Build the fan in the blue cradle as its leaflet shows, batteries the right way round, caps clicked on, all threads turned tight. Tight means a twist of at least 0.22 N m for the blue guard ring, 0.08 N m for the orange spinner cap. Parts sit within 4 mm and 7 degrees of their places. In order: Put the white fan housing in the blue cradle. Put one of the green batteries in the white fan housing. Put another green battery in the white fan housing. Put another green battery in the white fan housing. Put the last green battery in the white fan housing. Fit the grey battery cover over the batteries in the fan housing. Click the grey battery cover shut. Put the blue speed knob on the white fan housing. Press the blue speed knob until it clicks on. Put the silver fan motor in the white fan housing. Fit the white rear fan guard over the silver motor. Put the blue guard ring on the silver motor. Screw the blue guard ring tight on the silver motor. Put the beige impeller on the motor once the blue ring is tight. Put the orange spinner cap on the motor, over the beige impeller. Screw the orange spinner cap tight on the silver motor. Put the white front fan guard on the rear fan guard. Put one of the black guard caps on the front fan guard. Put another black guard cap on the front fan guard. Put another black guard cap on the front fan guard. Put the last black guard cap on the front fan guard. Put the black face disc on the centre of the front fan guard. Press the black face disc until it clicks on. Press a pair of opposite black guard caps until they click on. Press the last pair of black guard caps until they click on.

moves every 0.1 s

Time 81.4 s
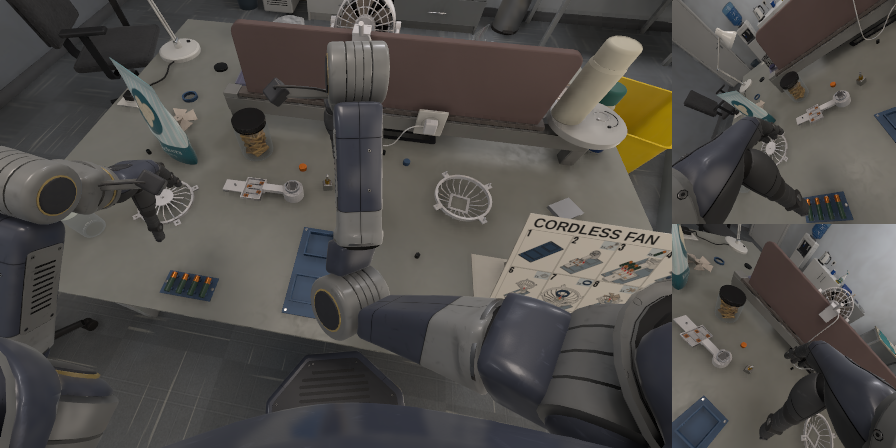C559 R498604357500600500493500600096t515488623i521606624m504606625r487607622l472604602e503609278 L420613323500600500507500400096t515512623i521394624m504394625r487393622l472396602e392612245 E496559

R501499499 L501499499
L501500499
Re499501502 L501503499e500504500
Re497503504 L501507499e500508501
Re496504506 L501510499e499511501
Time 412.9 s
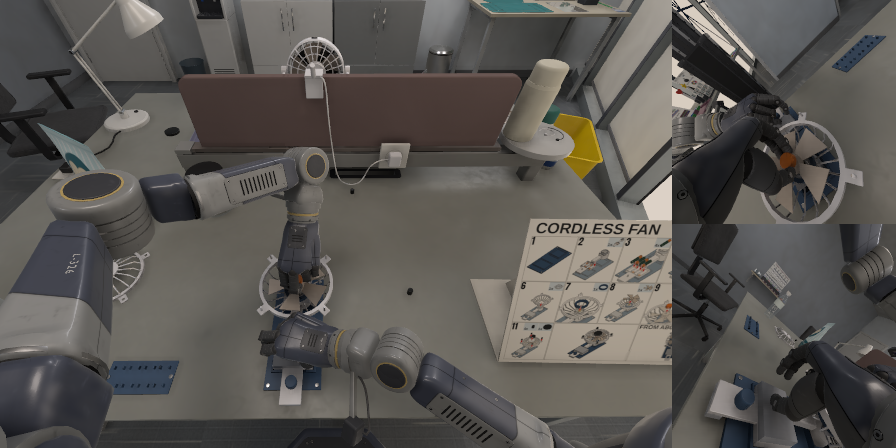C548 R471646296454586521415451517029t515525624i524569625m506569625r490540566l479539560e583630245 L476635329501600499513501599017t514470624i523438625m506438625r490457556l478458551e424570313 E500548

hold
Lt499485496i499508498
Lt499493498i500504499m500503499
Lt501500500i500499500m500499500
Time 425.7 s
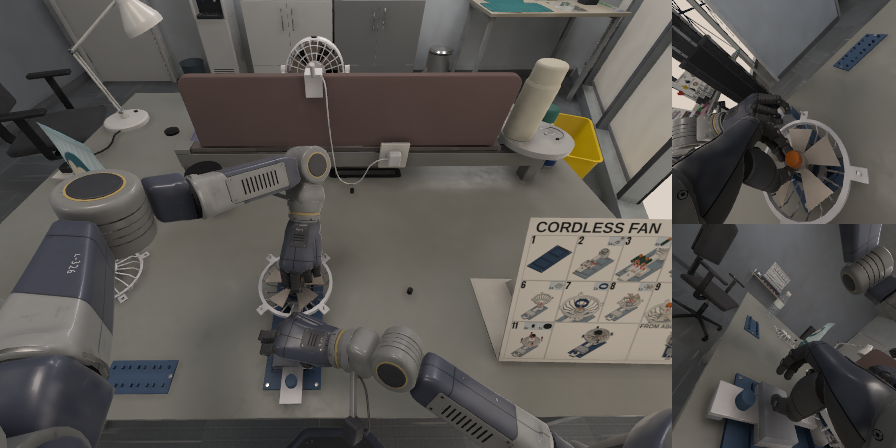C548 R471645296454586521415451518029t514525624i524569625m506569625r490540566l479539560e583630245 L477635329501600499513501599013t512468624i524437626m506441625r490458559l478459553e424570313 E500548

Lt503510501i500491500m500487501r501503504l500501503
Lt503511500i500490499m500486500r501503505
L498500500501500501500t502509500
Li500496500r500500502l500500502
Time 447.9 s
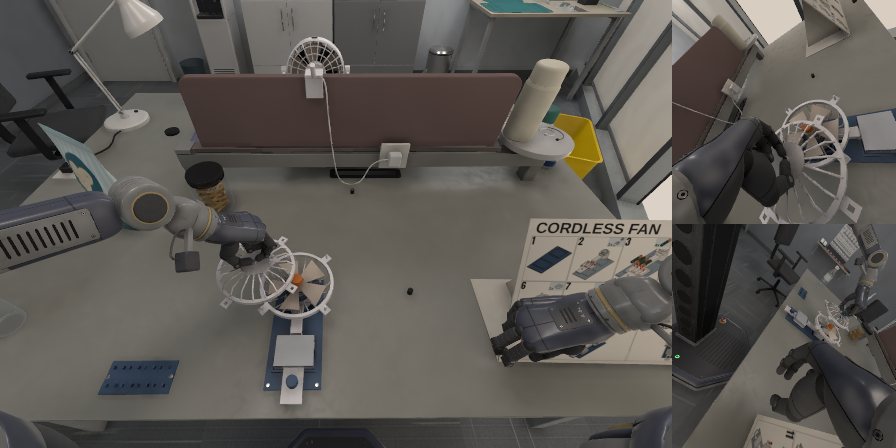C548 R573626288500600500400500500030t515524624i524569625m506569625r490540566l479539560e617589219 L459624332500600500412500453000t517464606i519444608m506456567r490458560l479460554e377553271 E500548

L544499494500517500500e517506534
L540500494500515499500e518507531
L533501495500513499500e517508526
L522503496500508500500
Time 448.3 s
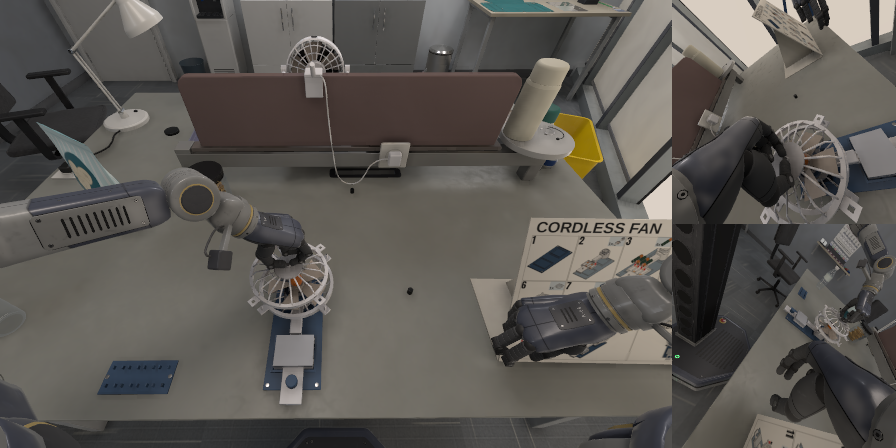C548 R573625288500600500400500500030t515524624i524569625m506569625r490540566l479539560e617589219 L475624330500600500404500473000t517464606i519444608m506456567r490458560l479460554e384555285 E500548

L510507498500503500500
L502507499
L499503499501500499500
hold
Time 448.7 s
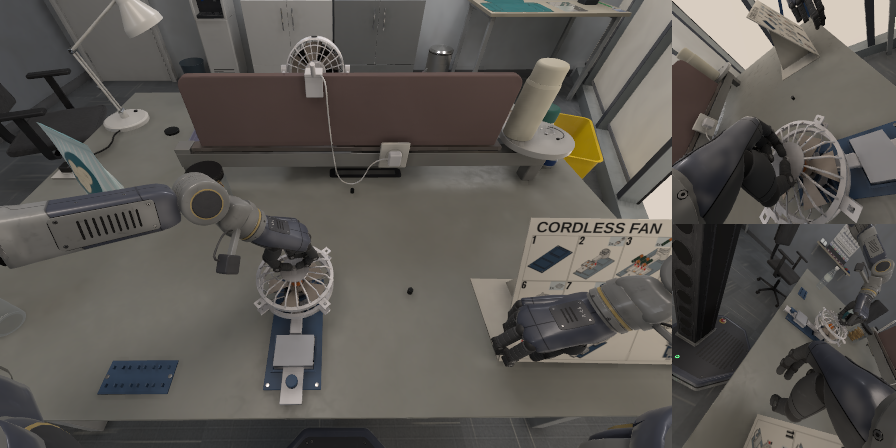C548 R573625288500600500400500500030t515524624i524569625m506569625r490540566l479539560e617589219 L477627330500600500403500475000t517464606i519444608m506456567r490458560l479460554e386557287 E500548

hold
hold
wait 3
L498500499
hold
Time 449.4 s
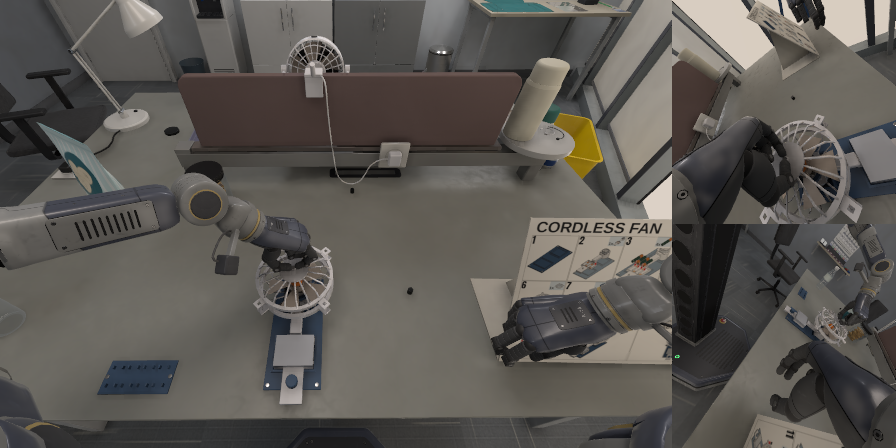C548 R573625288500600500400500500030t515524624i524569625m506569625r490540566l479539560e617589219 L476627330500600500403501475000t517464606i519444608m506456567r490458560l479460554e386557287 E500548

hold
hold
L499501500500501499500
L498503500
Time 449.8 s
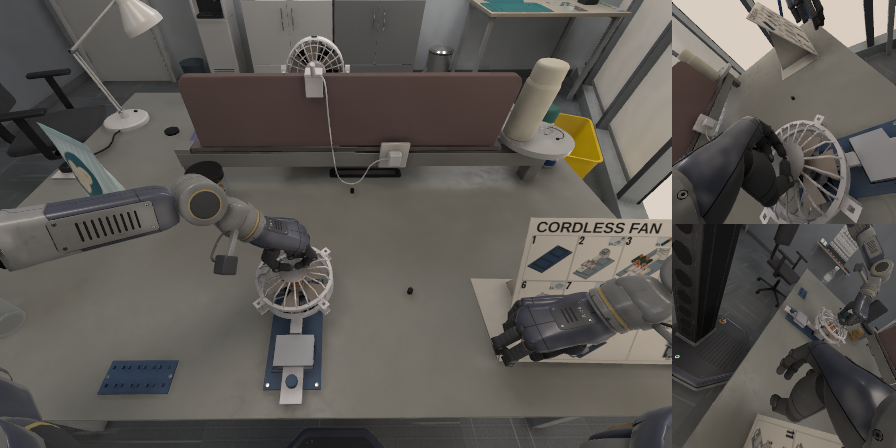C548 R573625288500600500400500500030t515524624i524569625m506569625r490540566l479539560e617589219 L476627330501600500403501476000t517464606i519444608m506456567r490458560l479460554e385558286 E500548

L498505500500500499500
L499505500500500499500
L500504499
L500503499
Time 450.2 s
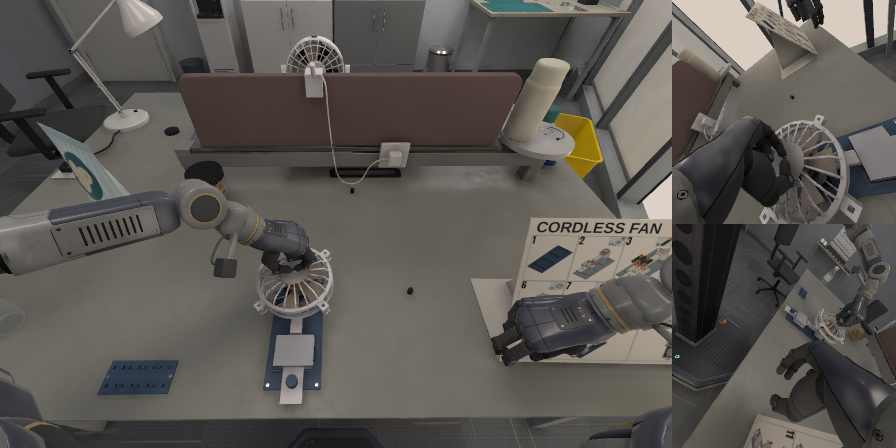C548 R573625288500600500400500500030t515524624i524569625m506569625r490540566l479539560e617589219 L476630330502600500403502476000t517464606i519444608m506456567r490458560l479460554e385560286 E500548

L500502499
L500502499
L500503499
L499503499
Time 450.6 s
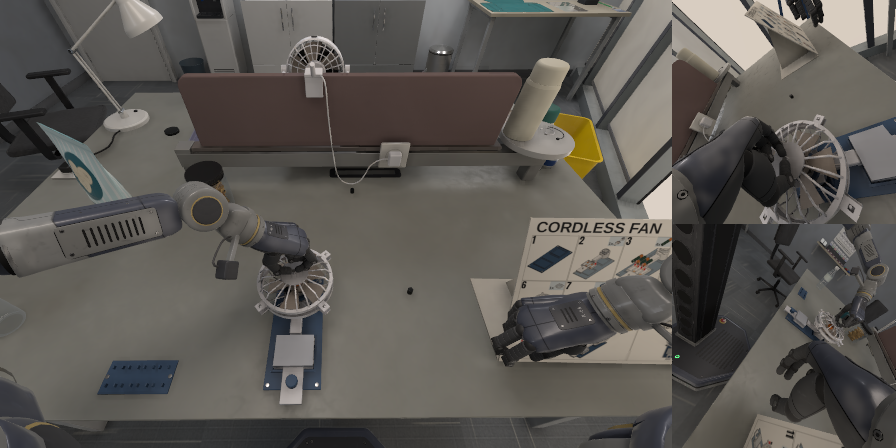C548 R573625288500600500400500500030t515524624i524569625m506569625r490540566l479539560e617589219 L476631330502600500403502476000t517464606i519444608m506456567r490458560l479460554e385561286 E500548

hold
hold
hold
L500501499
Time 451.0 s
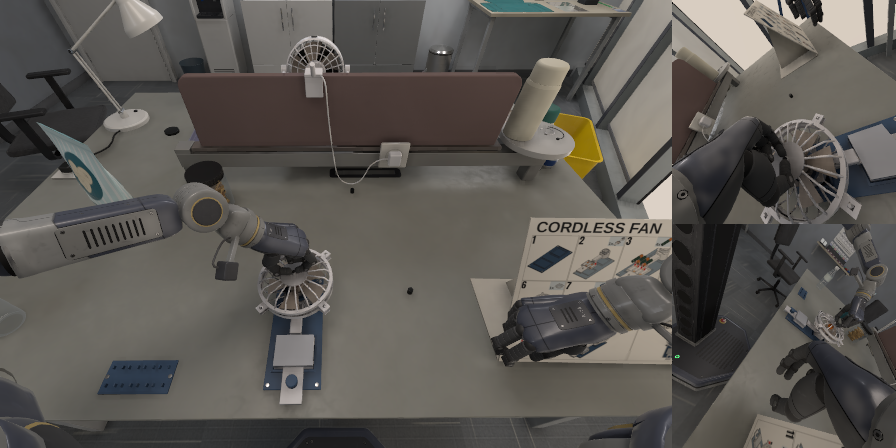C548 R573625288500600500400500500030t515524624i524569625m506569625r490540566l479539560e617589219 L476631330502600500403502476000t517464606i519444608m506456567r490458560l479460554e385562286 E500548

L500503499
L500503499
L500502499
L499502499
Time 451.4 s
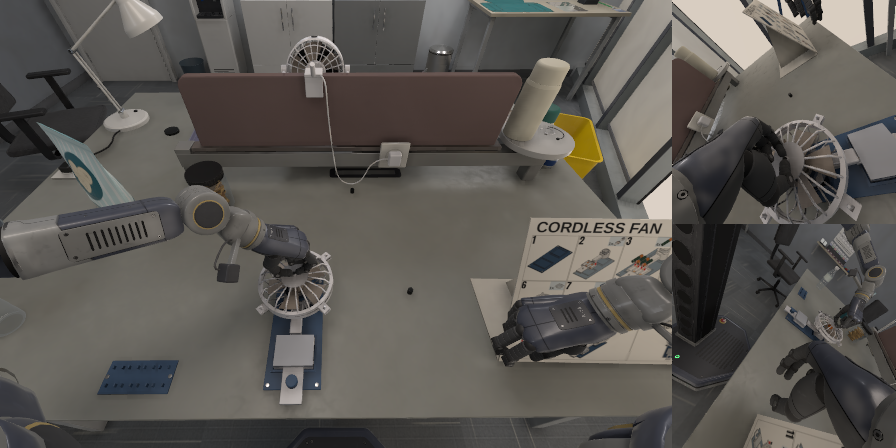C548 R573625288500600500400500500030t515524624i524569625m506569625r490540566l479539560e617589219 L476633330502600500403502476000t517464606i519444608m506456567r490458560l479460554e385562286 E500548

L499502499
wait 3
Lt500499499i500502499
Lt501500500i500501500
Lt500502500i500498500
Lt500503500i500497500
Lt500505501i500495500
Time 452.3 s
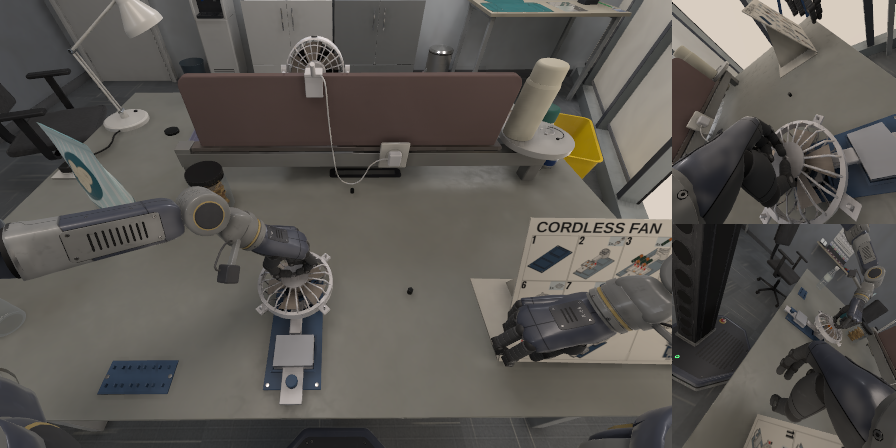C548 R573625288500600500400500500030t515524624i524569625m506569625r490540566l479539560e617589219 L476633330502600500403502476000t518465606i518443608m506456567r490458560l479460554e385563286 E500548

Lt500506500i499493500m500500502r500501502l500500501
Lt500504500m500500504r500500502l500500503
Lm500500505r500500502
Lm500500505r499500502l500500503
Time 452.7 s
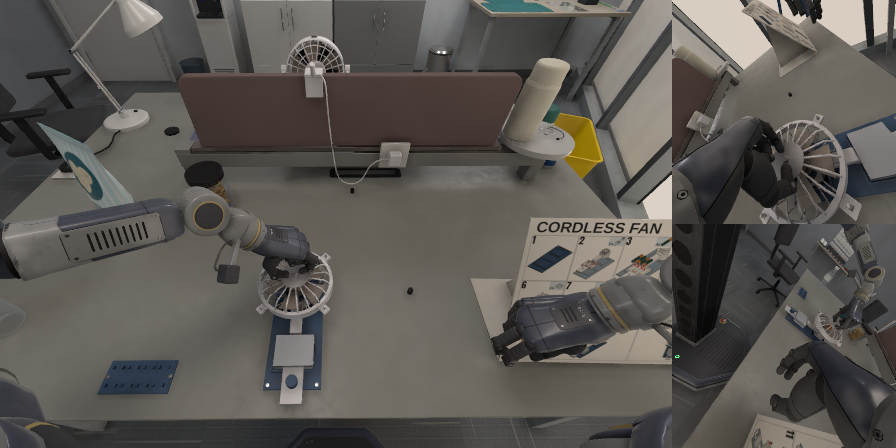C548 R573625288500600500400500500030t515524624i524569625m506569625r490540566l479539560e617589219 L476633330502600500403502476009t518470606i518436608m506456570r491459562l479460556e385563286 E500548

hold
L500497499r500500502l500500502
L500493499m500500501r500500502
L500488499r500500502l500501501e500490500
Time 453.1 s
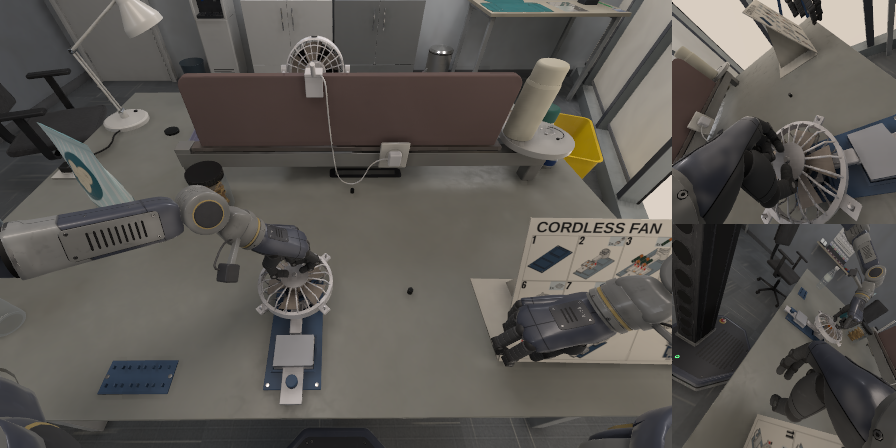C548 R573625288500600500400500500030t515524624i524569625m506569625r490540566l479539560e617589219 L476632330502600500403502476010t518470606i518435608m506456573r490459564l478460558e385562286 E500548

L499482499
L500483499r500501501
L500491499r500501501l501500501
hold
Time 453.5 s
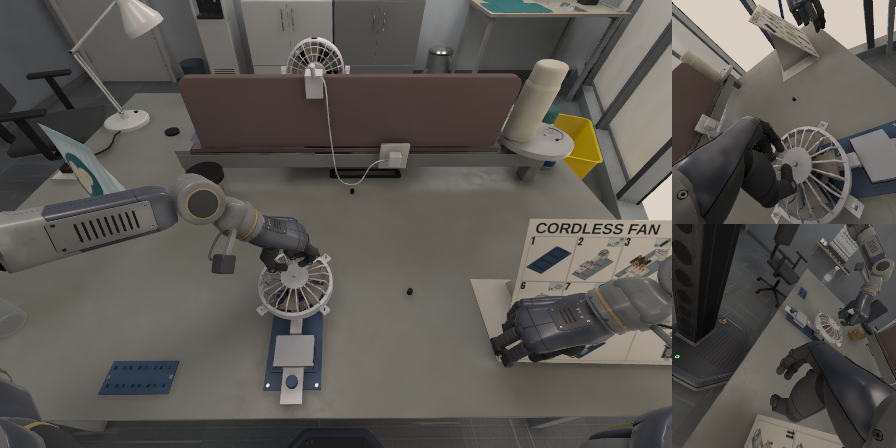C548 R573626288500600500400500500030t515524624i524569625m506569625r490540566l479539560e617589219 L476627330502600500403502476010t518470606i518435608m507457574r490460565l478461559e385559286 E500548

hold
R489499516500513499500t500499500 L487487498500495500500
R478498532500527499500t500505499i499497499m500498499l500500499 L472476496500490500500e484481473
R472497538500531500500t500501500i500499500m500499500l501500500 L459478494500484500500e479479460
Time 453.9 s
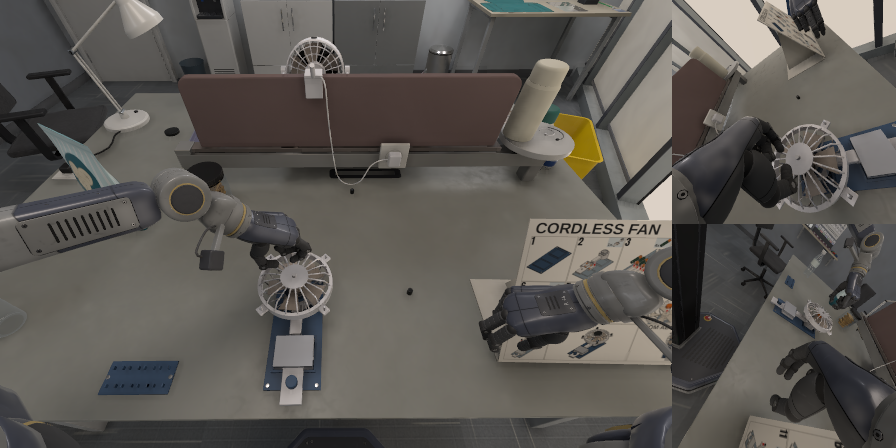C548 R570626293500600499401501513030t515524624i524569625m506569625r490540566l479539560e617591222 L472623330502600500404502471010t518470606i518435608m507457574r490460566l479461560e381555280 E500548

R472497538501532500500t500507499i499497499m500497499r500500499l500500499 L451486493499481500500e479482453
R472499538501532500500t501514497i499494499m500493498r500500497l501500498 L448489493499479500500e482483449
R473503538501532500500t500498500i500501500m500501500r500500501l500500501 L448490493499479501500e486486449
R475513536501530500500t500495501m500503501r500500501l500500501 L448492493500479501500e492487451
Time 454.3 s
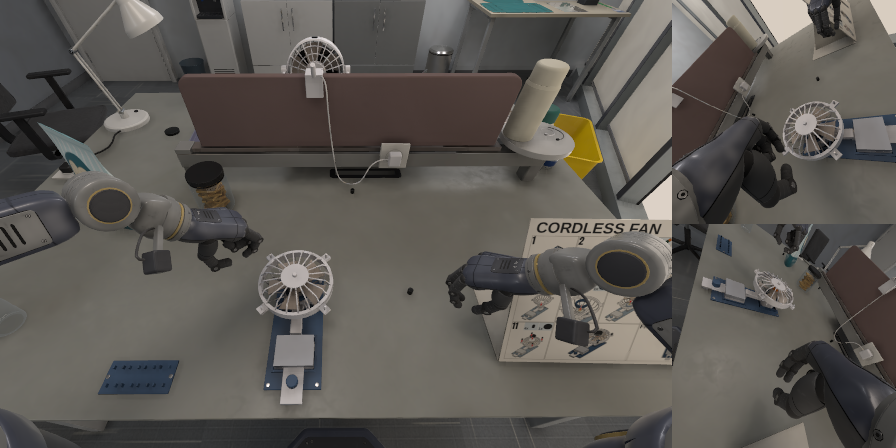C548 R557626312501600499422501562015t516534622i523564624m506564623r490540564l479539558e620591235 L448616327502600500419501441010t518470606i518435608m507457574r490460566l479461560e374547258 E500548

R476524533501528500500t499491502 L448495493500479501500
R477530532502527500500 L447498493500479501500e496503455
R478531531502526500500 L449501493499480501500
R480528527501522500500 L455502494500482501500
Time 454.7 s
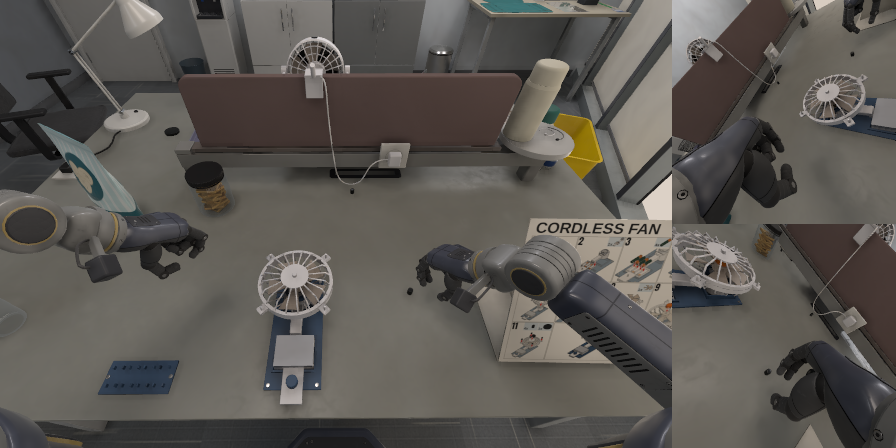C548 R547638326500600499452501588028t515526624i524568625m506568625r490540566l478539560e615600250 L426615324501600500442501419010t518470606i518435608m507457574r490460566l479461560e372547238 E500548

R484523521501518500500 L463502496500485501500
R489517514501513500500 L475501497500490500500
R493511509501509500500 L484500497500494500500
R497505504 L493500497500497501500
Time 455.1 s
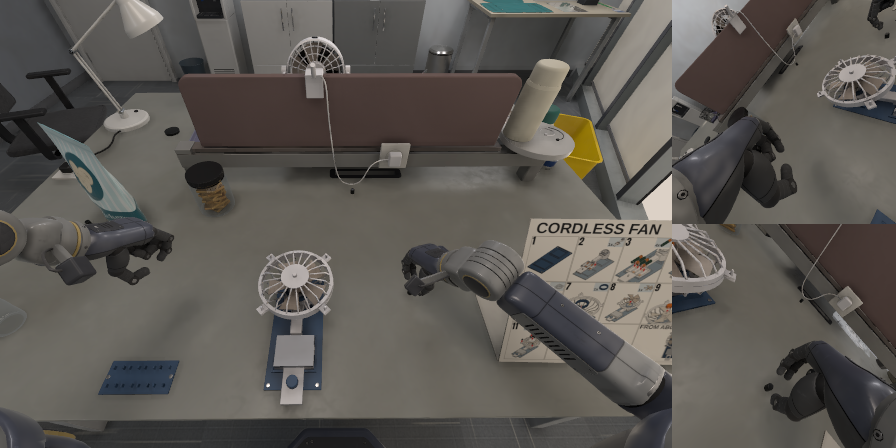C548 R542646333500600499471501596028t515525624i524568625m506569625r490540566l478539560e608608257 L413616323501600500456501410010t518470606i518435608m507457574r490460566l479461560e373547229 E500548

hold
L501499499
Le501496502
hold
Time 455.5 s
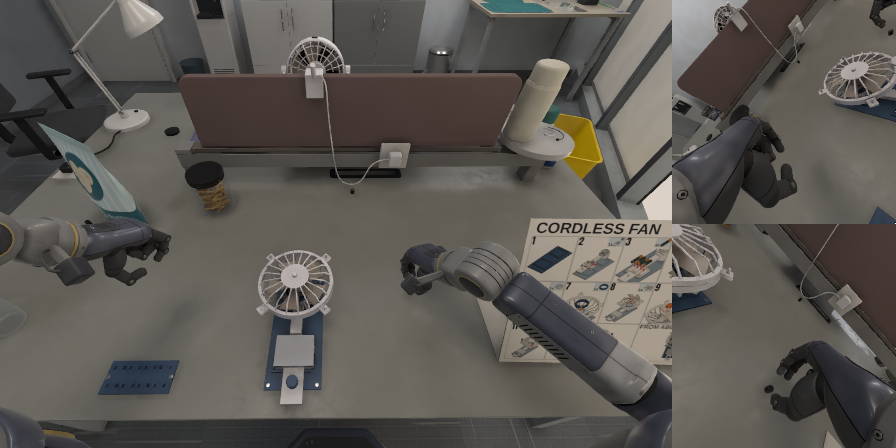C548 R542646334500600500472500596028t515525624i524568625m506569625r490540566l478539560e607609257 L413615323500600500457500410010t518470606i518435608m507457574r490460566l479461560e373546229 E500548

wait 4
L501500499
hold
hold
L501499500
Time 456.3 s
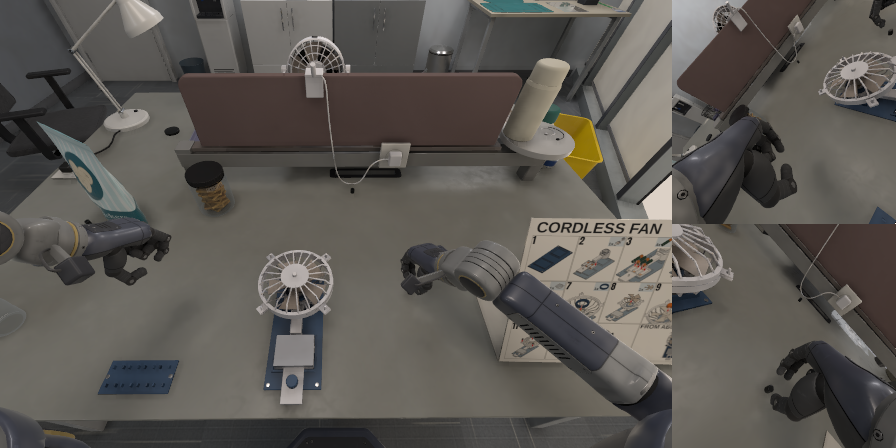C548 R542645334500600500472500596028t515525624i524568625m506569625r490540566l478539560e608609257 L413615323500600500457500410010t518470606i518435608m507457574r490460566l479461560e373546229 E500548

hold
hold
R501509499
R501517499
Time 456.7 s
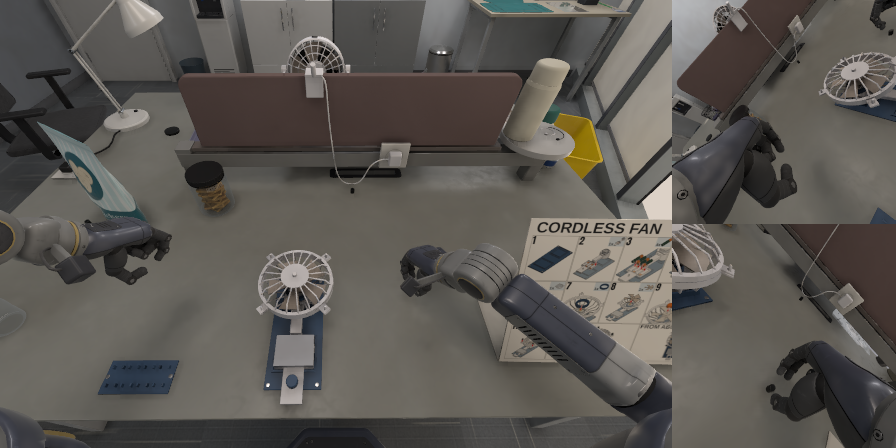C548 R542648334500600500472500596028t515525624i524568625m506569625r490540566l478539560e607609257 L413615323500600500457500410010t518470606i518435608m507457574r490460566l479461560e373545230 E500548

R501518499
R501515499
R501510499
R500506499
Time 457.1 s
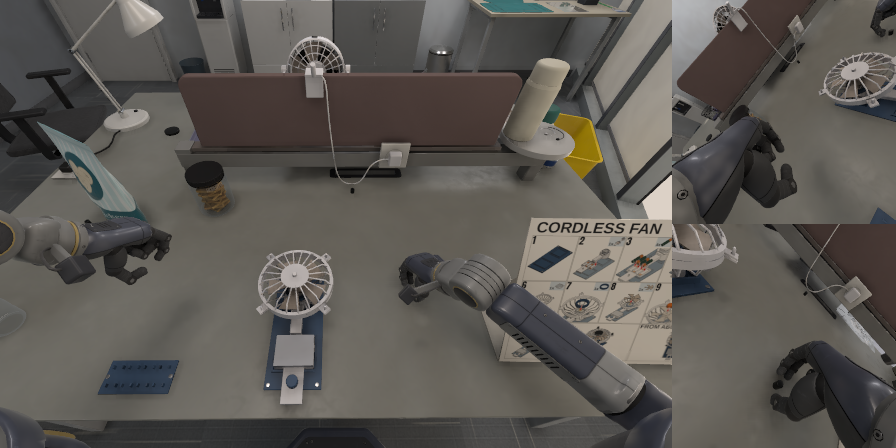C548 R542654334500600500472500596028t515525624i524568625m506569625r490540566l478539560e606612254 L413615323500600500457500410010t518470606i518435608m507457574r490460566l479461560e373545230 E500548

hold
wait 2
Rt500505500i500497500m500496500
R501500499
Rt500505500i500497500m500496500
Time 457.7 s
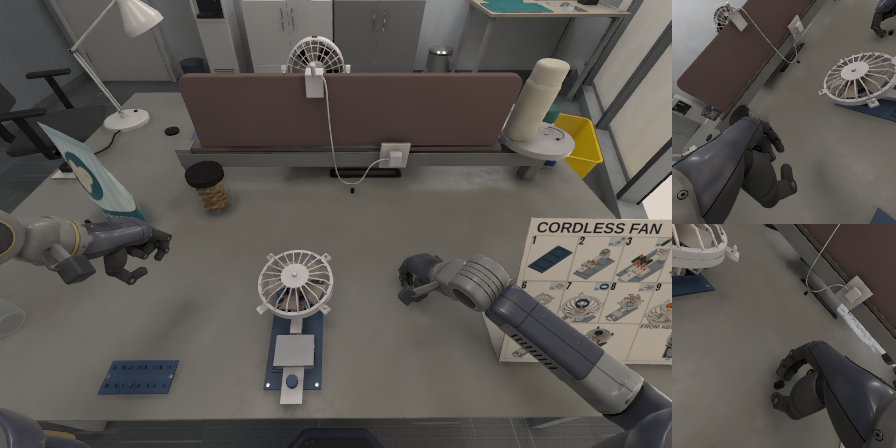C548 R542654334500600500472500596022t515529624i524566625m506566625r490540566l478539560e606612254 L413615323500600500457500410010t518470606i518435608m507457574r490460566l479461560e373545230 E500548

Rt500504500i500497500m500496500
Rt500504500i500497500m500496500
Rt500504500i500497500m500496500
Rt500504500i500497500m500496500
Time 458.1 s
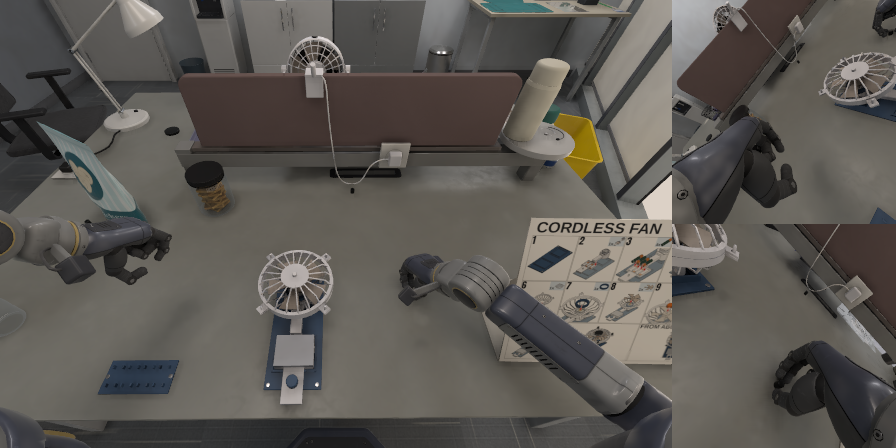C548 R542655334500600500472500596015t515533624i524563625m506562625r490540566l478539560e606612254 L413615323500600500457500410010t518470606i518435608m507457574r490460566l479461560e373545230 E500548

Rt500504500i500497500m500496500
Rt500504500i500497500m500496500
Rt500504500i500496500m500495500
Rt500503500m500495500
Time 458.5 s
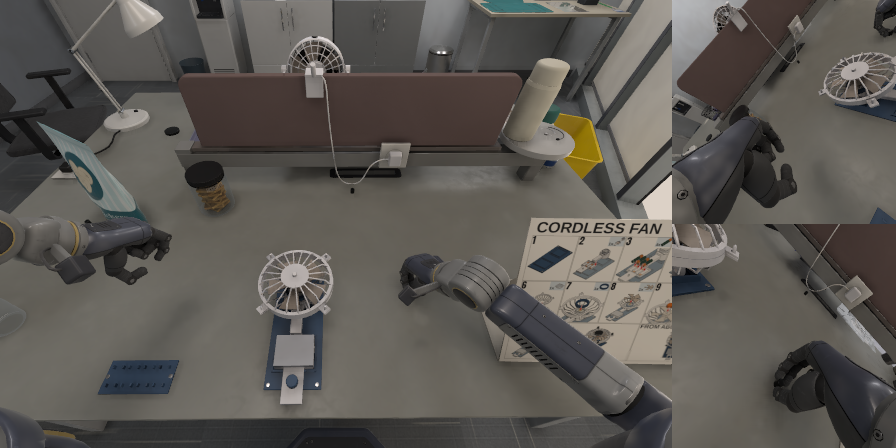C548 R542654334500600500472500596007t515536625i524560625m506557625r490540566l478539560e606612254 L413615323500600500457500410010t518470606i518435608m507457574r490460566l479461560e373545230 E500548

Rt500500499i500501500m500495500
Rt500503499i500499500m500499500
Rt500508498i499497499m500499499r500500499l500500499
Rt501510497i499495499m500498498r500500497l501500497
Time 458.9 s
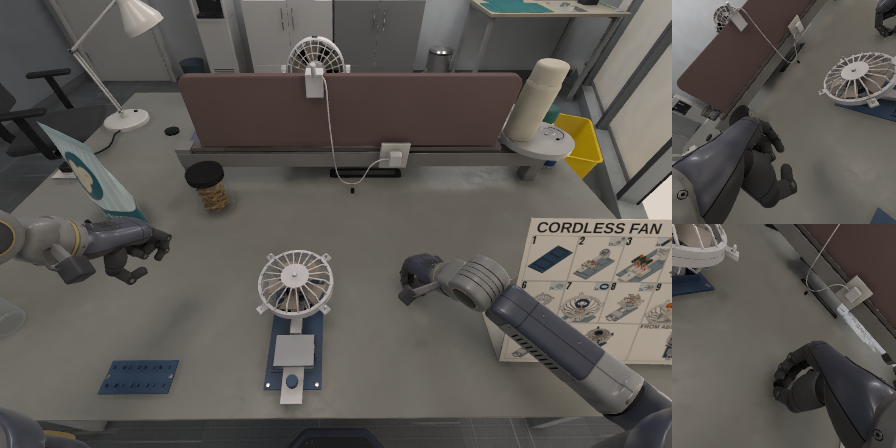C548 R542655334500600500472500596005t515537624i524560626m506554625r490540566l478539560e606612254 L413615323500600500457500410010t518470606i518435608m507457574r490460566l479461560e373545230 E500548

hold
R499494500i499495498m499496498r500500497l501501497
R498484500i499494498r500500497l501501497
R491475503
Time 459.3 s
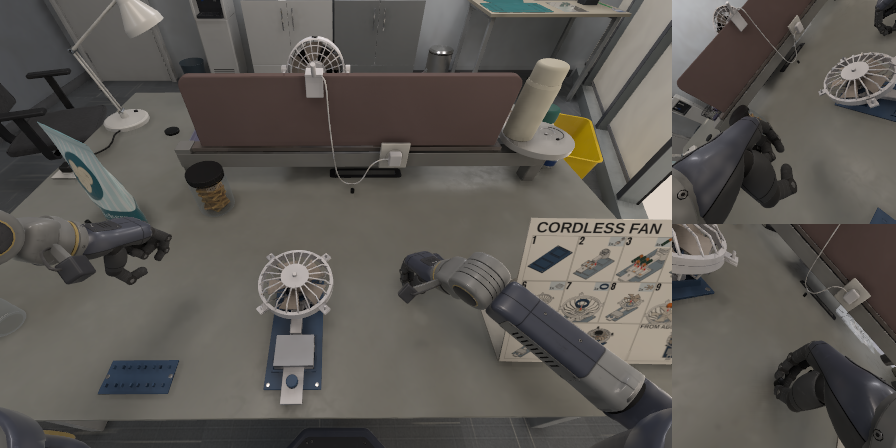C548 R541651334500600500472500596002t515539624i524560625m506552624r490540562l479540556e606611255 L413615323500600500457500410010t518470606i518435608m507457574r490460566l479461560e373545230 E500548

R479470507500498500500m500498499r500500497l500500498
R470468511500497500500t501508498i499493498m500499500r500501497l500500498e491489544
R465468513500497500500l500500498e487485549 L500500499
R463468514500497500500r500501498l500501498e483483550
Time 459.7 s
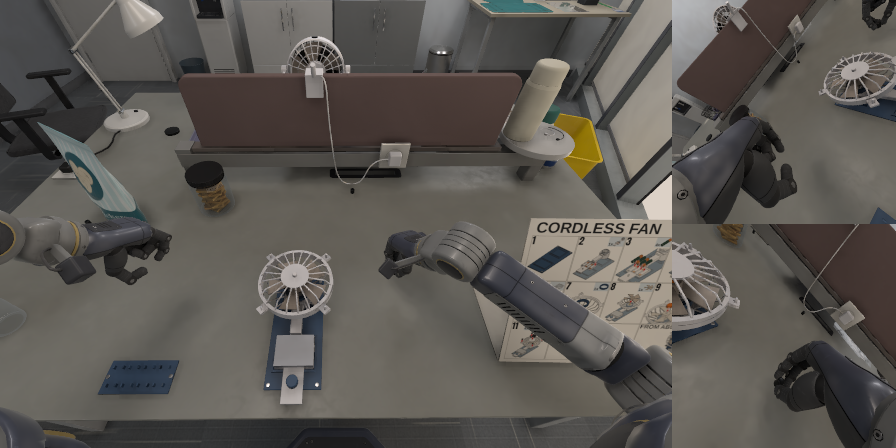C548 R530638338500600500469500595001t515539624i524560626m506552624r490540558l479540553e602607272 L413616323500600500457500410010t518470606i518435608m507457574r490460566l479461560e373545230 E500548

R462468514500496500500r500501498
R462468514500496500500t502509497i498492497l500501499
R462468514501497501500r499501499l500501499
R462468514501497501500r499501499e472476538
